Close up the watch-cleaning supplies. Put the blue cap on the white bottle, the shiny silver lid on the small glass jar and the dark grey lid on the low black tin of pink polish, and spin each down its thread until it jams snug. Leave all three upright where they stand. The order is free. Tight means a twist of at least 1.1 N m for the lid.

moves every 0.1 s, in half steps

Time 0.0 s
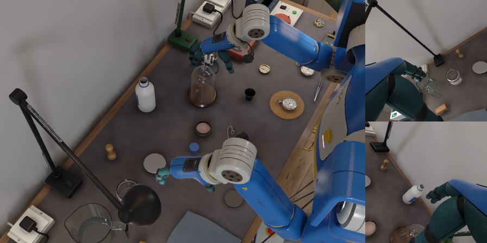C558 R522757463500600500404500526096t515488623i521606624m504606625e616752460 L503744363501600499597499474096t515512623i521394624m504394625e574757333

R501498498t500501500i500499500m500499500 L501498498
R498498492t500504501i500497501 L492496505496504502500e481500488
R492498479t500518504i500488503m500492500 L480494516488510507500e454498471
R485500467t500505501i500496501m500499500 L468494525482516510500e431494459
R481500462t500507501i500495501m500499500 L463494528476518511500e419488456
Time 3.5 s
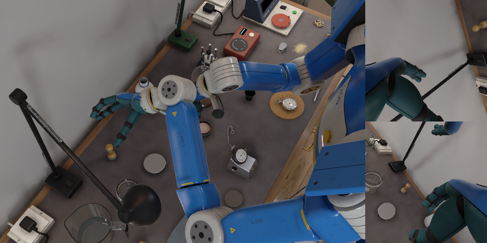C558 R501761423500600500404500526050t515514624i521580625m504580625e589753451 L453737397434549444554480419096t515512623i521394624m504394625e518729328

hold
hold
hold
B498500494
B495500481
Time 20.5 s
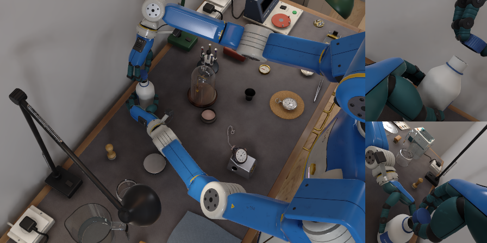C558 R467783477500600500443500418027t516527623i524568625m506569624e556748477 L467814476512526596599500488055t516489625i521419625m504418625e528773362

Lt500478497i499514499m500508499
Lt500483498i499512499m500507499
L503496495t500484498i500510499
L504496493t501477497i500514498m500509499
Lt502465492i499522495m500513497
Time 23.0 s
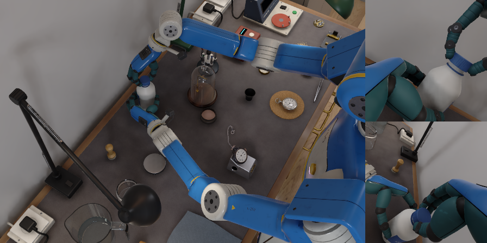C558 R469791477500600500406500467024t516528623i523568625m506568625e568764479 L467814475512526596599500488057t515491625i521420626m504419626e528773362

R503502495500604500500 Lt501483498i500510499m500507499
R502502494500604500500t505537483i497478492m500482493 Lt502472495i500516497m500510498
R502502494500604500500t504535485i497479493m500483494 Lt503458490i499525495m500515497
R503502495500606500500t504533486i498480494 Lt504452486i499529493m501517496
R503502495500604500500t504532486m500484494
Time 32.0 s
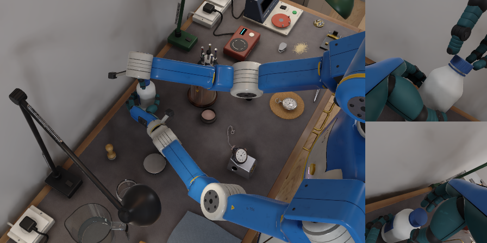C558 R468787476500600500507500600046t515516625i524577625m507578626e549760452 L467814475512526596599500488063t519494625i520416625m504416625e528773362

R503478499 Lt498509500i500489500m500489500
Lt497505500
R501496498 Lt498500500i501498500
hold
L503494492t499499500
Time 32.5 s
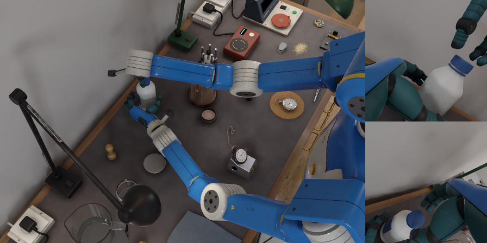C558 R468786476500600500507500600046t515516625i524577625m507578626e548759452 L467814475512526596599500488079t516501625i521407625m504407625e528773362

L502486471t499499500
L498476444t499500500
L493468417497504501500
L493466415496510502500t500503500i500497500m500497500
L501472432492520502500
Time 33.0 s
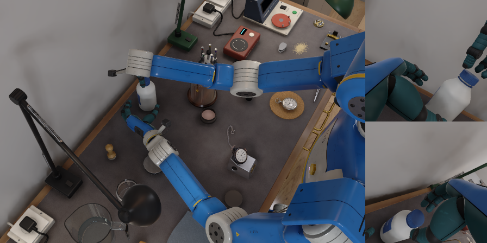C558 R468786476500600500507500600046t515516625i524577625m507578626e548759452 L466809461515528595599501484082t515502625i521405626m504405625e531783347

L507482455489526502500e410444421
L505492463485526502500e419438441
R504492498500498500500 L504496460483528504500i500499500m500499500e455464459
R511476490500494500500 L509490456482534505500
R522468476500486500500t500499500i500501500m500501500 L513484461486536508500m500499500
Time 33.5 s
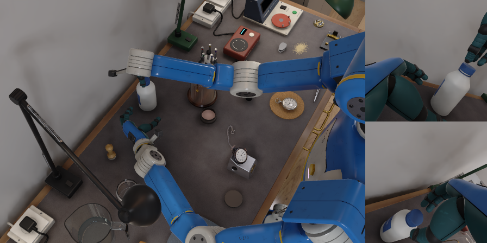C558 R469784475500600500505500600046t515516625i524577625m507578626e548760453 L467808451535540584592500461085t515503625i522403625m504403625e518774333

R537480453500476500500e525548480 L508486472
R549498439500468500500t500498500i500502500m500502500e540574459 L506492490496510502500
R553508436500460500500e548578462
R548506443500452500500t500497500i500503500m500502500
R547506445500444500500
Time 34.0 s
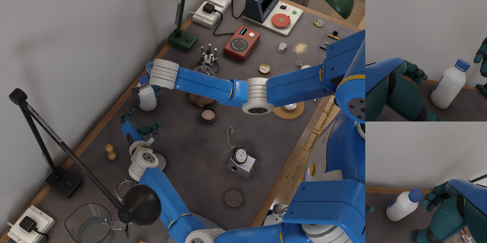C558 R479784462500600500474500597051t515514625i524580625m507580626e558774448 L468807449541543580589500455085t515503625i522403625m504403625e517774332

R550506440500438500500t500497500i500503500m500503500
R555508433501438498500
R558508428501438498500t500497500i500503500m500503500
R561508423498436499500e559538519
R562508421498436499500t500497500i500503500m500503500e556524545
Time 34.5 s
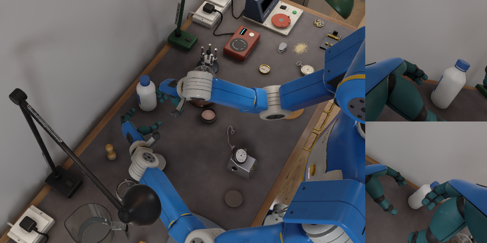C558 R491786448500600501434499575058t515510625i524583625m507583626e572786449 L468807449541543580589500455085t515503625i522403625m504403625e517774332

R564508422498436499500e553516551
R564510422498436499500t500497500i500502500m500503500e551516535
R565508420498436499500i500502500
R563508419498438499500t500497500i500502500m500502500
R563508419500438500500
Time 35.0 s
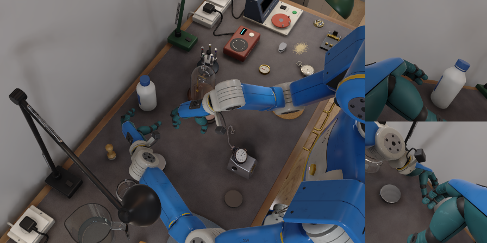C558 R507788427500600500404500527065t515506625i524587625m507587626e585791457 L468807449541543580589500455085t515503625i522403625m504403625e517774332

R562510421498436499500t500498500i500502500m500502500
R562508421498436499500
R562508421498436499500t500498500i500502500m500502500
R561508423500438500500i500502500
R558510428500438500500t500497500i500502500m499502500
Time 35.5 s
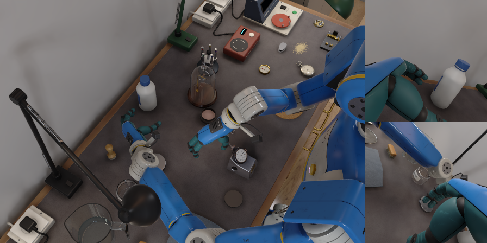C558 R522791409499600501403500475070t515504625i524590625m507589625e593793459 L468807449541543580589500455085t515503625i522403625m504403625e517774332

R555510433500436500500
R550512437498438499500i500502500m500502500
R547516442499444497500
R547524442499446497500
R549538439500448500500
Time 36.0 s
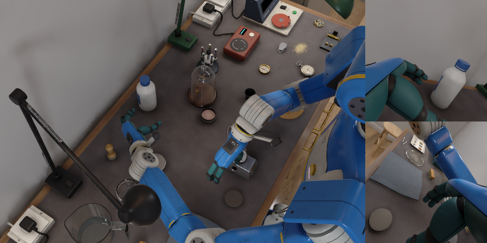C558 R533796394500600501426500433074t515502625i524592625m507591625e595793462 L468807449541543580589500455085t515503625i522403625m504403625e517774332

R549550439500448500500
R543554447498452499500
R530544464498462499500
R515526481498478499500
hold
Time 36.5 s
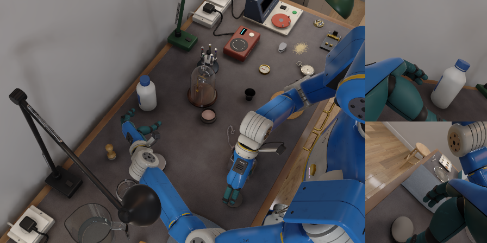C558 R540806385500600500449500414074t515502625i524592625m507592625e598793463 L468807449541543580589500455085t515503625i522403625m504403625e517774332

hold
R502496501
hold
hold
hold
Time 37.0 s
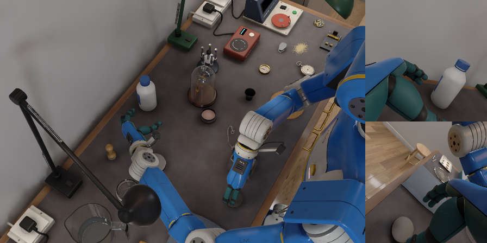C558 R540806385500600500449500414074t515502625i524592625m507592625e598793463 L468807449541543580589500455085t515503625i522403625m504403625e517774332

R501498503 L502498501
hold
hold
R501498498 L502496501
hold
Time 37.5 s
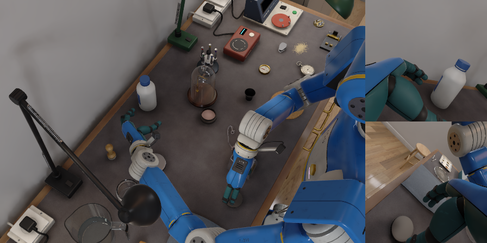C558 R540806386500600500449500414074t515502625i524592625m507592625e598793464 L468807449541543580589500455085t515503625i522403625m504403625e517774332

hold
Lt500501500i499499500m500503500
Lt500503500i497496500m500519495
Lt500506499i496494499m501543478
Lt500507498i495494498m502544460
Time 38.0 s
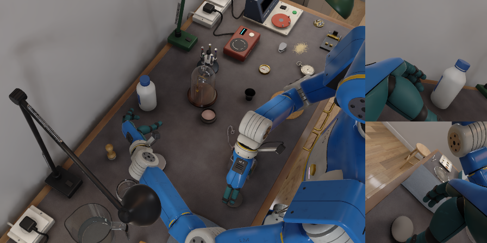C558 R540806386500600500449500414074t515502625i524592625m507592625e598793463 L468807449541543580589500455075t515508624i518398625m505437611e517774332

Lt500506499m502530460
Lm501511476
hold
Lm500501494
hold
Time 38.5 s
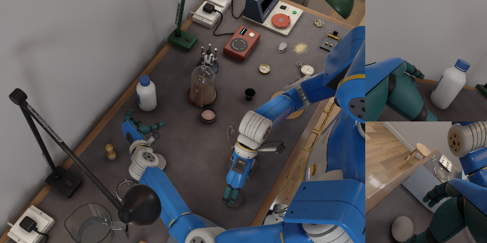C558 R540806386500600500449500414074t515502625i524592625m507592625e598793463 L468807449541543580589500455072t515513623i515395624m506456576e517774332

hold
hold
hold
hold
hold
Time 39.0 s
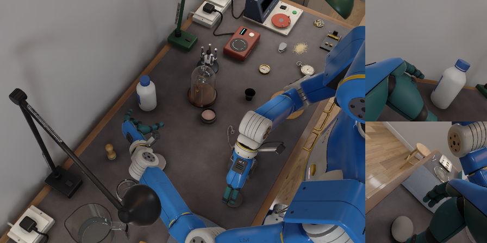C558 R540806386500600500449500414074t515502625i524592625m507592625e598793463 L468807449541543580589500455072t515513623i515395624m506457575e517774332

hold
hold
hold
hold
hold
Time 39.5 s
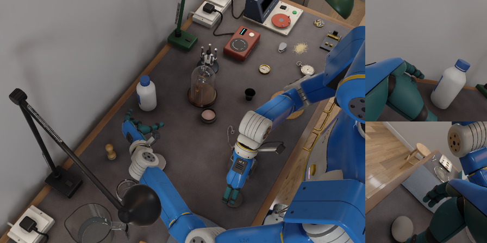C558 R540806386500600500449500414074t515502625i524592625m507592625e598793463 L468807449541543580589500455072t515513623i515395624m506457575e517774332

hold
hold
hold
hold
hold
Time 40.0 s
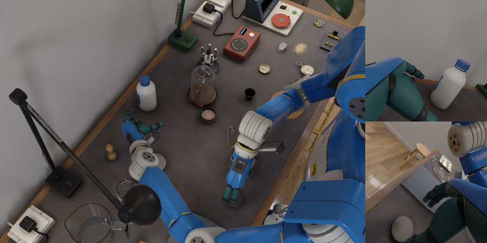C558 R540806386500600500449500414074t515502625i524592625m507592625e598793463 L468807449541543580589500455072t515513623i515395624m506457575e517774332

hold
hold
hold
hold
hold
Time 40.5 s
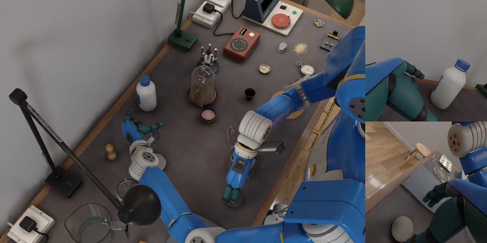C558 R540806386500600500449500414074t515502625i524592625m507592625e598793463 L468807449541543580589500455072t515513623i515395624m506457575e517774332

hold
hold
hold
hold
hold
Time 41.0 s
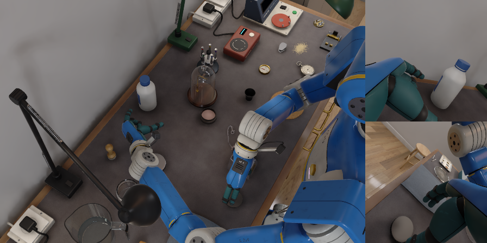C558 R540806386500600500449500414074t515502625i524592625m507592625e598793463 L468807449541543580589500455072t515513623i515395624m506457575e517774332

hold
R502520501
R502540501
R502560501
R500560500
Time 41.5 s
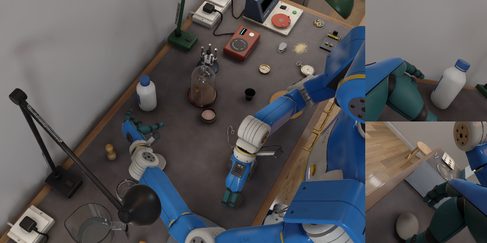C558 R540814386501600500449500414074t515502625i524592625m507592625e601793464 L468807449541543580589500455072t515513623i515395624m506457575e517774332

R500558500
R500550500
R502544501
R503538499
R502524501
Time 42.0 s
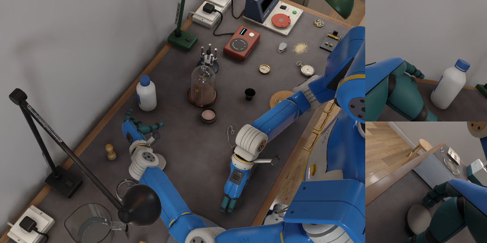C558 R540825386500600500449500414074t515502625i524592625m507591625e606794464 L468807449541543580589500455072t515513623i515395624m506457575e517774332

hold
R502502501
Rt501505500i500493500m500494500
Rt501511500i500487500m500488500
Ri500487500
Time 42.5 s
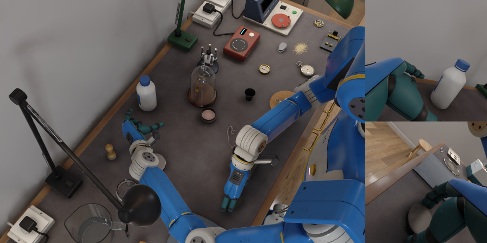C558 R540825386500600500449500414062t515507625i524582625m507585625e607794464 L468807449541543580589500455072t515513623i515395624m506457575e517774332

Rt500511500i500495500m500490500
Ri500497500
Rt500499500i500499500m499500500
Rt500506500i499495500m499498500
Rt501514499i499491499m500494499
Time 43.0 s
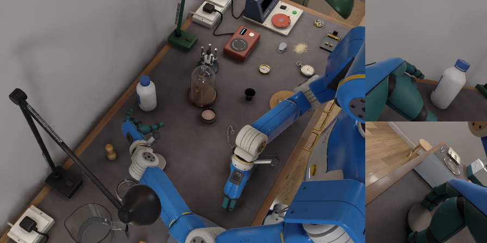C558 R540825386500600500449500414054t515510625i524578625m506579625e607794464 L468807449541543580589500455072t515513623i515395624m506457575e517774332

Rt501519498i499489499m500492499
hold
Rt502521497i499488498m500491498
Ri499487498m500490498
hold
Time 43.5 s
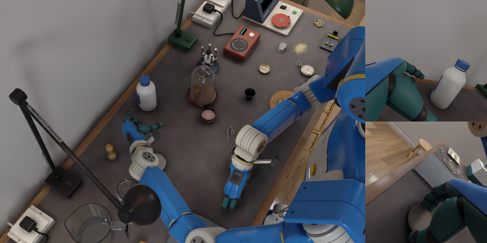C558 R540825386500600500449500414051t515511624i524577625m507578625e607794464 L468807449541543580589500455072t515513623i515395624m506457575e517774332

hold
hold
hold
hold
hold
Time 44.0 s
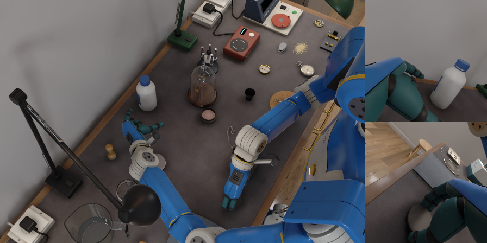C558 R540825386500600500449500414051t515511624i524577625m507578625e607794464 L468807449541543580589500455072t515513623i515395624m506457575e517774332

hold
hold
hold
hold
hold
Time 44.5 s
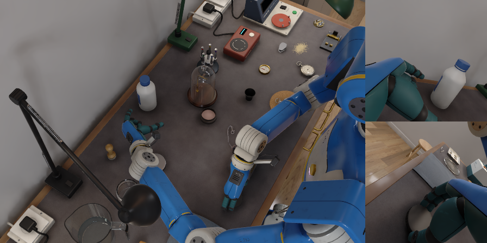C558 R540825386500600500449500414051t515511624i524577625m507578625e607794464 L468807449541543580589500455072t515513623i515395624m506457575e517774332

hold
hold
hold
hold
R502476501
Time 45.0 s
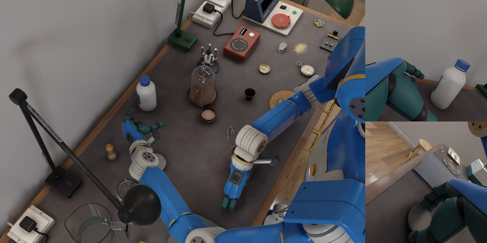C558 R540825386500600500449500414051t515511624i525577625m507578625e607794464 L468807449541543580589500455072t515513623i515395624m506457575e517774332

R501450503500498500500e483496501
R497418508500488500500e460486510
R496404514500474500500e438474522
R490390522502462501500e417462533
R489386529500458500500
